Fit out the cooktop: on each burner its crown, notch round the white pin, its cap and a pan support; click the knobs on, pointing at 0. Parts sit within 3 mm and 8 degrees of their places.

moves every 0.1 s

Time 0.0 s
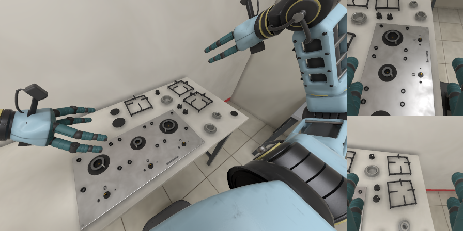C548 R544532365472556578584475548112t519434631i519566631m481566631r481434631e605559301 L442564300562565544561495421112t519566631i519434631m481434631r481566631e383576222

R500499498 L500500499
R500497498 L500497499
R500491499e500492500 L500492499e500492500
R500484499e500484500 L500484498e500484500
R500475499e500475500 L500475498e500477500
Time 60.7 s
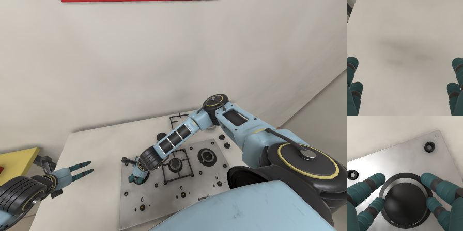C547 R452652297452588505510500600054t518463632i519533632m481539632r481462632e541574328 L390632288476587544587500549112t519566631i519434631m481434631r481566631e385580189

R503479501500501500500r500486499e502486505
R511471510500506500500m500506499
R521470521500512499500r500498500
R535475537499519498500
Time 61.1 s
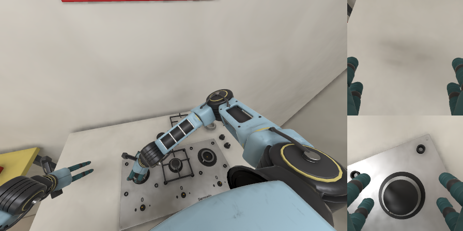C547 R455644300453588507515500599085t518449631i519550631m481551631r481449631e545569330 L391632288476587544587500548112t519566631i519434631m481434631r481566631e386580189

R546483549499526497500
R553490557499530496500
R556494560499532496500e551486495
R557496561498533496500
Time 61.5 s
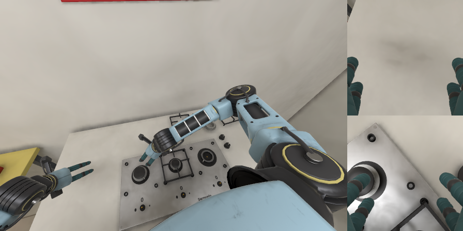C548 R471639318460590520546500589085t518449631i519550631m481551631r481449631e562565330 L390632288476587544587500548112t519566631i519434631m481434631r481566631e385580189

R557498561498533496500
R557500561498533496500
R557502562498533496500
R557504562497533497500
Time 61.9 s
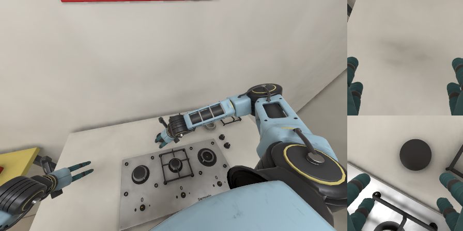C548 R488639336472591529573501569085t518449631i519550631m481551631r481449631e577561325 L390632288476587544587500548112t519566631i519434631m481434631r481566631e385580189

R556506561497533497500
R554507558497531498500e516494492
R549507552498528498500
R539506542498523498500
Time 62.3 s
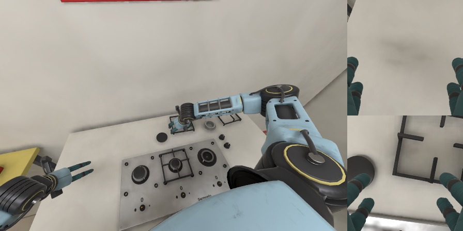C548 R509641359487594533594501534085t518449631i519550631m481551631r481449631e584559322 L390632288476587544587500548112t519566631i519434631m481434631r481566631e385580189

R528504529499517499500
R516502516
R508501507
hold
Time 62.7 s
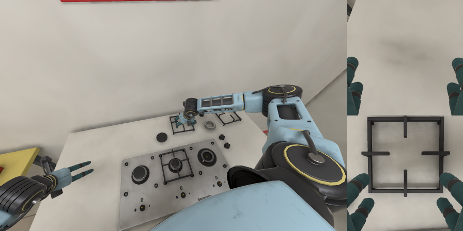C548 R516642367493594533598501519085t518449631i519550631m481551631r481449631e585559321 L390632288476587544587500548112t519566631i519434631m481434631r481566631e385580189

hold
R500499499
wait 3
R499499498
hold
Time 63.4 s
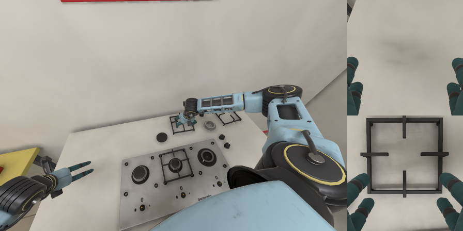C548 R516642367493594534598500519085t518449631i519550631m481551631r481449631e584559321 L390632288476587544587500549112t519566631i519434631m481434631r481566631e385580189

hold
hold
hold
R501506500t500513500i500488500m500487500r500511500
R501513500500501500500
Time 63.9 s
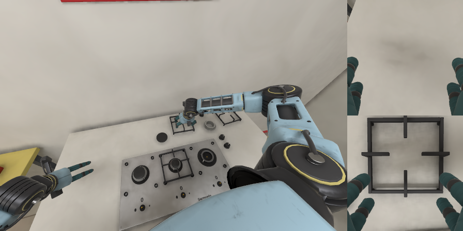C548 R516643367493594534598500519081t518452631i519549631m481549631r481451631e584559322 L390632288476587544587500549112t519566631i519434631m481434631r481566631e385580189

R501520500t500512500i500488500m500487500r500511500
R500522500t500512500i500488500m500488500r500511500
R500522500t500512500i500488500m500488500r500511500
R500519499t500512500i500488500m500488500r500512500
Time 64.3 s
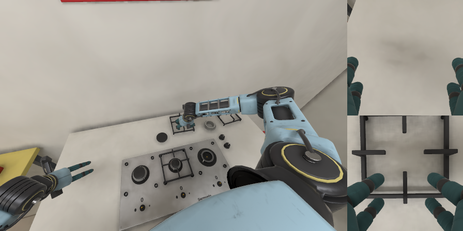C548 R516650368494594533598500518048t518469631i519533631m481533631r481465632e582562322 L390632288476587544587500549112t519566631i519434631m481434631r481566631e385580189

R500516498t500511500i500488500m500488500r500512500
R501512499t500505500i500495500m500494500r500512500
R501507499t500504500i500495500m500495500r500506500
Rt500501500m500499500r500502499
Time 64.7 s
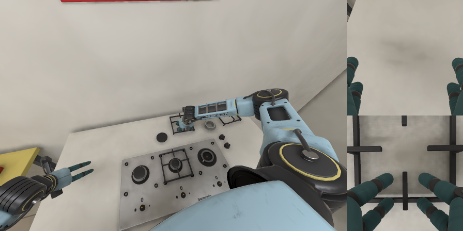C548 R516655368493594534598500518030t518478631i519524631m481523631r481477632e580564323 L390632288476587544587500549112t519566631i519434631m481434631r481566631e385580189

Rt500505499i500492498m500493499r500506498
Rt500508497i500487496m500488496r500512496
Rt500511496i500484494m500483494r500516494
Rt500497501i500503501m500502501r500498501
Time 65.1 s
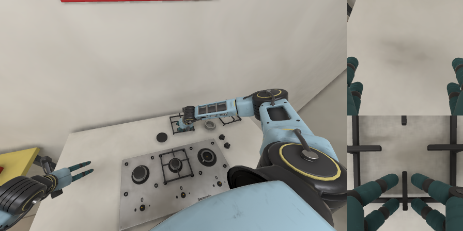C548 R516655368494594534598500518010t518486628i519512628m481513628r481487628e580564323 L390632288476587544587500549112t519566631i519434631m481434631r481566631e385580189

hold
Rt500499503i500502504m500503504r500497504
R499499499t500503501i500499502
Rt500504500i500496501m500497501
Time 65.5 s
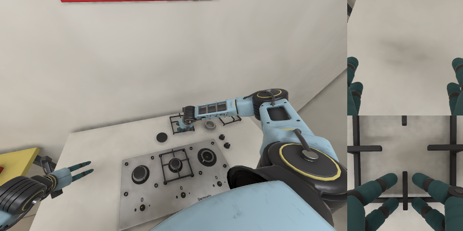C548 R516655368494594534598500518017t518483631i519516631m481516631r481483631e580564323 L390632288476587544587500549112t519566631i519434631m481434631r481566631e385580189

R500501500t500505500i500495500m500495500r500505500
R501501500t500505500i500494500m500495500r500505500
Rt500505500i500494500m500495500r500506500
Rt500505500i500494500m500495500r500505500
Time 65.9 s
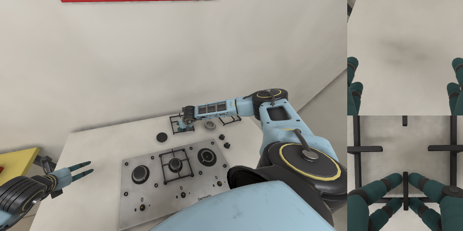C547 R516655368494594534598500518005t518490631i519511632m481511631r481489631e580564323 L390632288476587544587500549112t519566631i519434631m481434631r481566631e385580189

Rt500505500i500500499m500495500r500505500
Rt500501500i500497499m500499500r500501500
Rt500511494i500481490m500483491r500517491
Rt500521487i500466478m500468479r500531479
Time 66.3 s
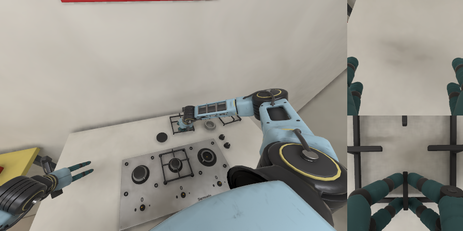C547 R516655368494594533598500518001t518492631i519509631m481509631r481492631e580564323 L390632288476587544587500549112t519566631i519434631m481434631r481566631e385580189

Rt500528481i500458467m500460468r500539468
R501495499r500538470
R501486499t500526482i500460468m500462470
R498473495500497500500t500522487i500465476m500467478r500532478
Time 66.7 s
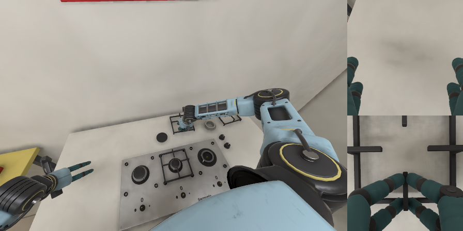C548 R516653367494594533598500519000t518493630i519508631m481508630r481493630e581564322 L390632287476587544587500548112t519566631i519434631m481434631r481566631e385580189

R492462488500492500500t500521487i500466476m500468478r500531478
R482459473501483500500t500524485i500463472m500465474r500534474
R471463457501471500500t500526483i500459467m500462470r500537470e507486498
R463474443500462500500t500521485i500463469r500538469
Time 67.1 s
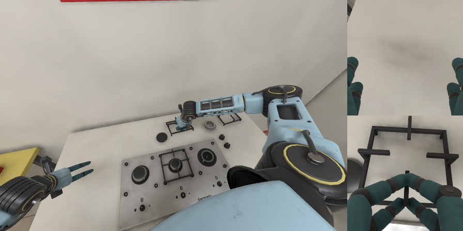C548 R509640358486594531592500540000t518497628i519505630m481508630r481493630e584559321 L390632287476587544587500549112t519566631i519434631m481434631r481566631e385579189

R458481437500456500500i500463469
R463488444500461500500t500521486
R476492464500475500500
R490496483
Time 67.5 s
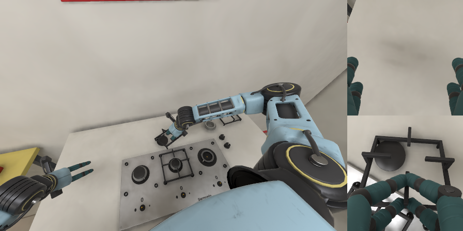C548 R498636342476594524569499572000t518497628i519506630m481508630r481493630e583558322 L390632288476587544587500549112t519566631i519434631m481434631r481566631e385580189

hold
Rt500518489i500467474m500465475r500534475
R501499499500500500500t500506497i500479487m500471481r500529481
Rt500484503i500508500
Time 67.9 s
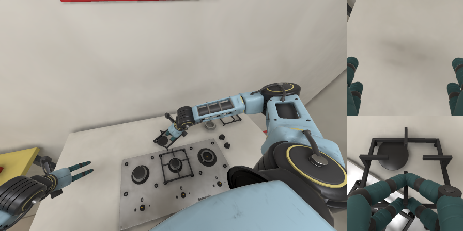C548 R498636341476594524568499573000t518495628i519505630m481508630r481493630e583558322 L390632288476587544587500549112t519566631i519434631m481434631r481566631e385580189

Rt500483503
Ri500509501
Ri500511501
Ri500509501
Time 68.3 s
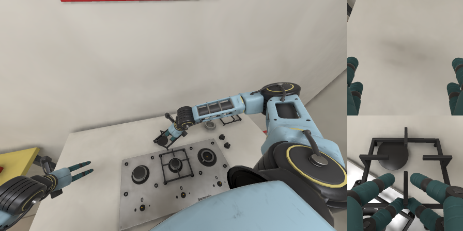C548 R498636341476594524568499573020t518480631i519516631m481508630r481493630e583558322 L390632288476587544587500549112t519566631i519434631m481434631r481566631e385580189

hold
hold
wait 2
R500500499500500499500
R500500500497500497500
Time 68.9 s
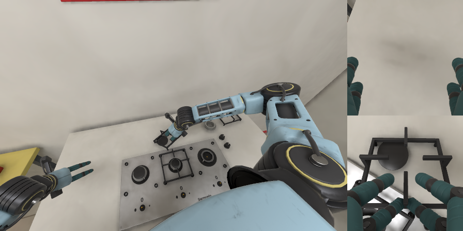C548 R498636341476594524568499573025t518479631i519520631m481508630r481493630e583558323 L390632288476587544587500549112t519566631i519434631m481434631r481566631e385580189

R500500500495500494500
R499500501492500492500
R499501501491500490500
R499501501489500488500
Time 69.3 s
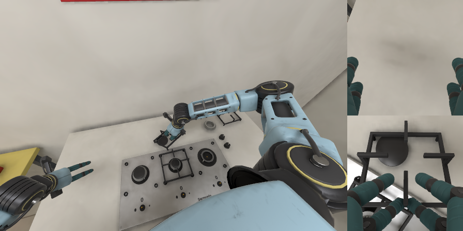C548 R498637341484597516568499573025t518479631i519520631m481508630r481493630e578558325 L390632288476587544587500549112t519566631i519434631m481434631r481566631e385580189

R499502501488500486500
R498502501487500485500
R498502501487500485500
R498502500487500486500
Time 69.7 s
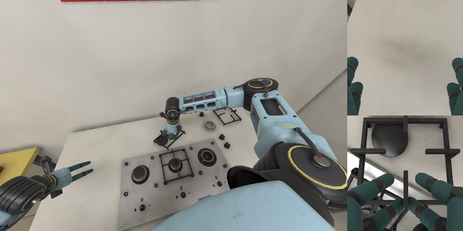C548 R497638342500600501568499573025t518479631i519520631m481508630r481493630e569558329 L390632288476587544587500549112t519566631i519434631m481434631r481566631e385580189

R499502500487500486500
R499502500488501487500
R499502500489501488500
R500502500491500490500
